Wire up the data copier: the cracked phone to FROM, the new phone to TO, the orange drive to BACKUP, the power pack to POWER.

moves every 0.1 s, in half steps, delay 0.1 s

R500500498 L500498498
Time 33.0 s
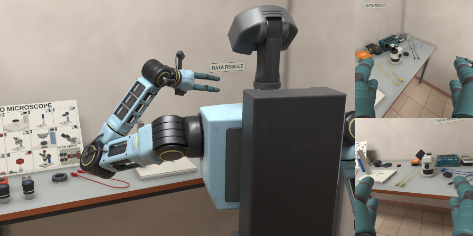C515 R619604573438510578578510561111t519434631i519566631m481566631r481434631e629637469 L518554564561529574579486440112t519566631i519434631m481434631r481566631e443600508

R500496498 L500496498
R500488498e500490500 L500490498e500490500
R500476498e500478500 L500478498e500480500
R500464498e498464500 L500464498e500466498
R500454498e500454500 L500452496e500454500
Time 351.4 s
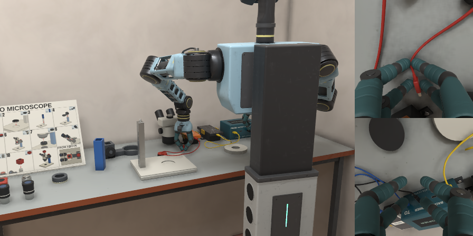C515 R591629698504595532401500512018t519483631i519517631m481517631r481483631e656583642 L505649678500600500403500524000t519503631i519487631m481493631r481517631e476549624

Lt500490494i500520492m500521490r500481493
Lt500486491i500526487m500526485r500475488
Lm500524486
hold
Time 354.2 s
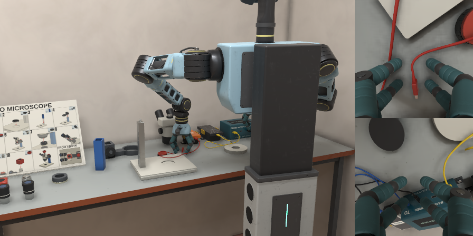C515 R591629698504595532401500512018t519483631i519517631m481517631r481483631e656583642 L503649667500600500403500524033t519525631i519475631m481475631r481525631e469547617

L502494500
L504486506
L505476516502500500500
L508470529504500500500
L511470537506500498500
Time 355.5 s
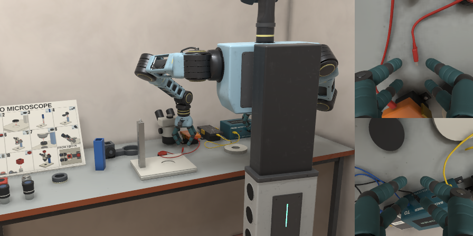C515 R591629698504595532401500512018t519483631i519517631m481517631r481483631e656583642 L506642679502600507403500524033t519525631i519475631m481475631r481525631e471546620

L496512502500488500500t500495500i500505500m500505500r500496500
L494524505500478500500
L494534505500474500500t500495500i500505500m500505500r500496500
L496536504500480500500t500495500i500505500m500505500r500496500
L498526500500488500500t500495500i500505500m500505500r500496500
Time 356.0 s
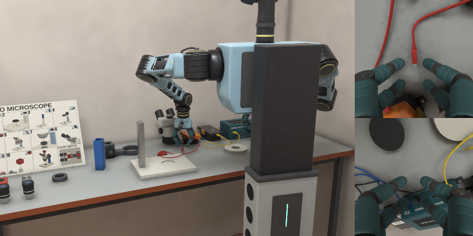C515 R591629698504595532401500512018t519483631i519517631m481517631r481483631e656583642 L505646680501600507401500514023t519519631i519480631m481480631r481521631e473549621

Lt500495500i500505500m500505500r500496500
Lt500495500i500505500m500505500r500496500
Lt500495500i500505500m500505500r500496500
Lt500495500i500505500m500505500r500496500
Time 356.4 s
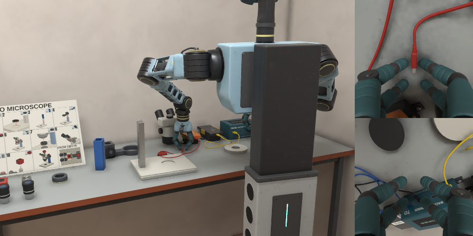C515 R591629698504595532401500512018t519483631i519517631m481517631r481483631e656583642 L505648680501600507401500510010t519512631i519486631m481486631r481516631e473550621

Lt500495500i500505500m500505500r500496500
Lt500497500i500506500m500505500r500496500
Lt500500499i500500499m500505500r500496500
Lt500500499i500500499m500505500r500501500
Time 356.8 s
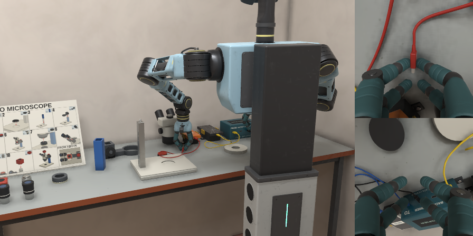C515 R591629698504595532401500512018t519483631i519517631m481517631r481483631e656583642 L505648680501600507401500510005t519510632i519489632m481492631r481512631e473550621

Lt500495498i500507497m500504498r500497499
Lt500489496i500517493m500511494r500488495
Lt500484493i500525488m500518489r500479490
Lt500483492i500526487m500518489r500480489
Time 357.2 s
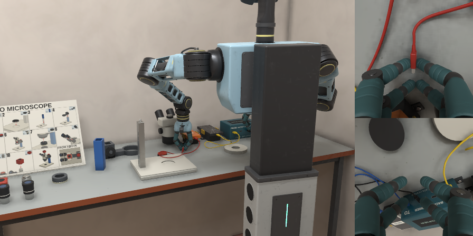C515 R591629698504595532401500512018t519483631i519517631m481517631r481483631e656583642 L505648680501600507401500510003t519509631i519490631m481497629r481509630e473550621

hold
hold
R488494481499498508500t500492500i500509500m500509500r500491500 L504476496500498496500i500525486e496484500
R473488460501496518500 L510454495499498490500
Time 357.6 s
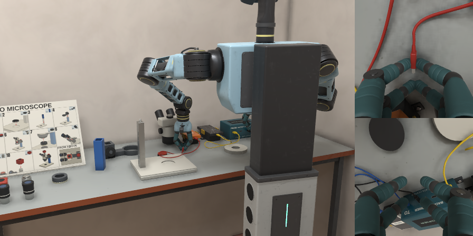C515 R591629698503595532401499512021t519481631i519518631m481519631r481482631e656583642 L505648680501600507401500510002t519508631i519490631m481497629r481507629e473550621

R457480436500492528500i500507500m500507500 L525440492500494478500
R446476419499490536500 L541440489499492466500
R437474411499488540500 L555450486497488458500
R433474406497486542500 L565460485498488452500
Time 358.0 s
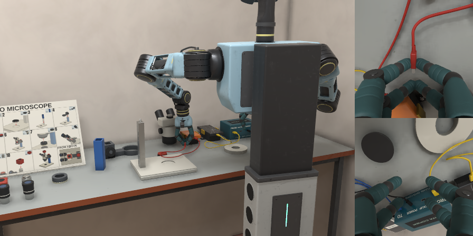C515 R582626686485594531402481507034t519475631i519525631m481525631r481475631e660585637 L511639678516598507401516506002t519508631i519490631m481497629r481507629e468546617

R433474406497486542500 L572468482498488452500
R433474406495486542500 L574472482498488450500
R433474408494486544500 L576472480500488450500
R433474408494486544500 L576472480500488450500e484530473
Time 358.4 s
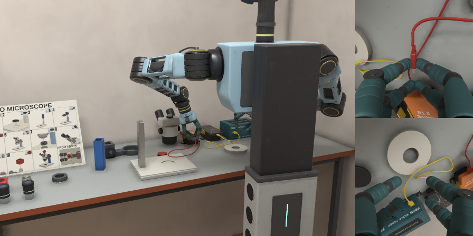C515 R572622673464589528407462501034t519475631i519525631m481525631r481474631e663588631 L522634676538592507408539500002t519508631i519490631m481497629r481507629e465550613

R433474408494484544500 L576472480502488450500e486528475
R433478410495484542500 L572474480502488452500
R428496426493484542500 L562478483503490458500
R422518446493486540500 L547482486503492468500
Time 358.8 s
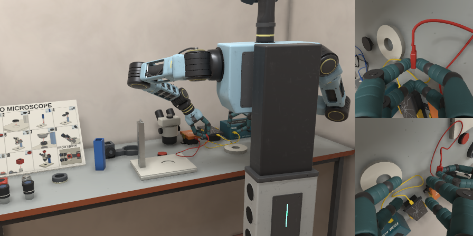C515 R559618657439577521421439495034t519475631i519525631m481525631r481474631e664592625 L536629673563577512423564494002t519508631i519490631m481497629r481507629e463554609

R430534472494490530500 L529490492502496480500
R445538489 L516494495
R468528499
hold
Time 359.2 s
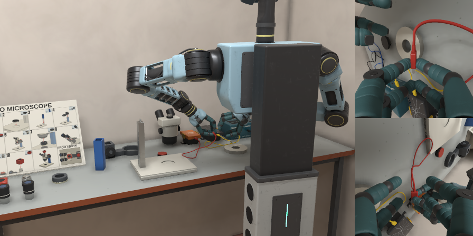C515 R549623654429569516429429494034t519475631i519525631m481525631r481474631e660596622 L539628672569571513429570493002t519508631i519490631m481497629r481507629e462557607

hold
hold
hold
hold
hold
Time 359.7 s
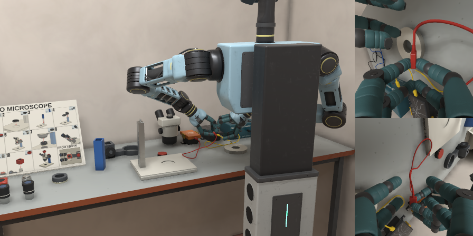C515 R548624654429569516430429493034t519475631i519525631m481525631r481474631e659596622 L539628672569571513429571493002t519508631i519490631m481497629r481507629e462557607

R500500500
hold
hold
R502500498
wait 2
R494510502502500504500t500506500i500495500m500496500r500505500
R486518505501500508500
R479526508501500510500t500506500i500495500m500496500
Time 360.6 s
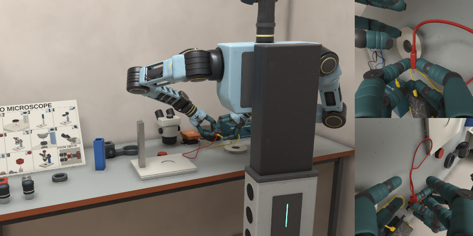C515 R547625654428568516431428493027t519479631i519522631m481523631r481477631e659596622 L539628672569571513429571493002t519508631i519490631m481497629r481507629e462557607

R477524512499500510500t500506500i500495500m500496500r500505500
R479520510499500508500t500506500i500495500m500496500r500505500
R485514509t500506500i500495500m500496500
R492508505t500506500i500495500m500496500r500505500
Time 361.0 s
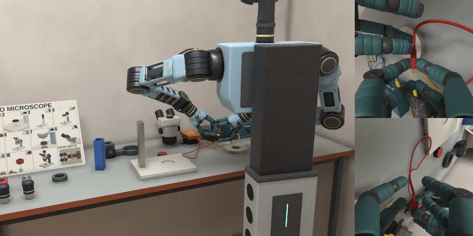C515 R543629656425564516434425493014t519486631i519517631m481519631r481483631e657597621 L539628672569571513429571493002t519508631i519490631m481497629r481507629e462557607

Rt500506500i500495500m500496500r500505500
Rt500506500i500495500m500496500
Rt500506500i500495500m500496500r500505500
Rt500506499i500495500m500496500r500505500
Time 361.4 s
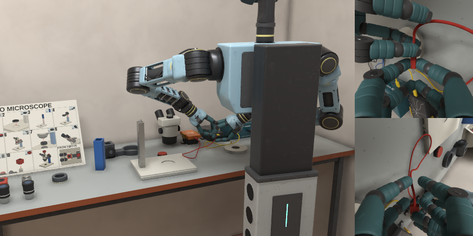C515 R543630657425564516434425493003t519492632i519512631m481515631r481487631e656597622 L539628672569571513429571493002t519508631i519490631m481497629r481507629e462557607

Rt500506499i500495500m500496500
Rt500505500i500495500m500501500r500505500
Ri500494499r500505500
Ri500493499m500502500r500505500
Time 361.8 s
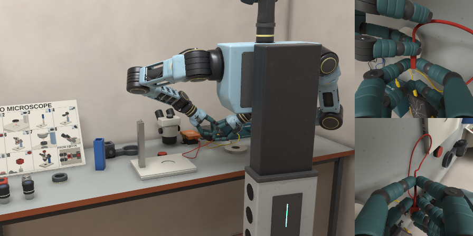C515 R543630657425564516434425493000t519497632i519510632m481512631r481492631e656597622 L539628672569571513429571493002t519508631i519490631m481497629r481507629e462557607

Ri500492499r500506500
Ri500491498r500501499
Rt500506497i500492496m500497499r500505497
Rt500509495i500487493m500491497r500510495
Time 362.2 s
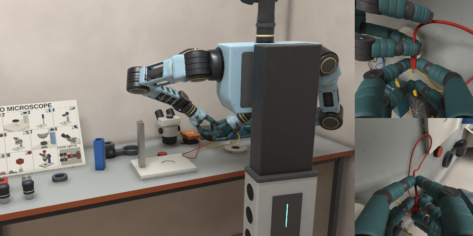C515 R543630657425564516434425493000t519496633i519508633m481513631r481494631e656597622 L539627672569571513429571493002t519508631i519490631m481497629r481507629e462557607

Rt500513494i500482491m500486495r500515493
Rt500511495i500483492m500489496r500513494
Rt500510495i500485493m500491496r500511495
R500496498t500509496i500486494m500493497r500510496
Rt500508496i500488494m500494497r500508496
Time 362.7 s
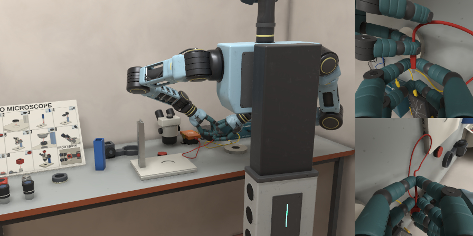C515 R543630657425564516434425494000t519497632i519508633m481511630r481495631e656597622 L539627672569571513429571493002t519508631i519490631m481497629r481507629e462557607

Rt500509496i500486494m500492497r500510496
Rt500510495i500485493m500491497r500512495
Ri500483492m500489496r500513494
Rt500512494i500482491m500488495r500514493
Ri500481490m500487494r500515492
Lt500492497i500514494m500509496r500491496
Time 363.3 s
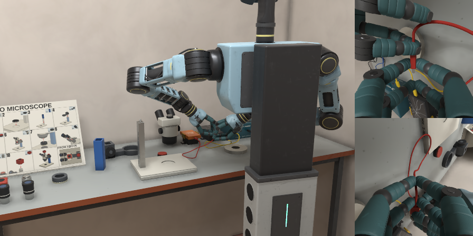C515 R543629657425564516434425494000t519498632i519508633m481511631r481495631e656598622 L539627672569571513429571493002t519508631i519490631m481497629r481507629e462557607

Lt500501500i500501500m500501500r500501500
Lt500502500i500498500m500498500r500502500
Lt500504500i500496500m500496500r500504500
Lt500509499i500491499m500489500r500508500
